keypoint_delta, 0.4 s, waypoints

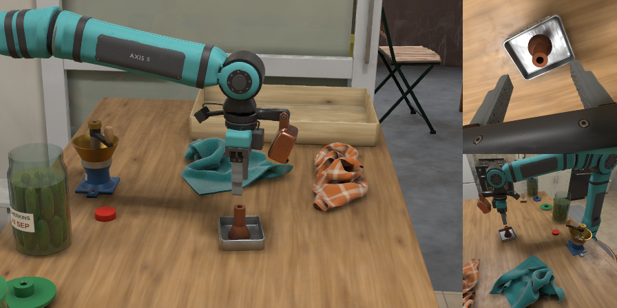R 27 636 1438, 0 100 0, 16 0 99, 70. Camera 767, 1 37 93, 100 -1 0

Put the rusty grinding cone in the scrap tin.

R500458500500500500500500500
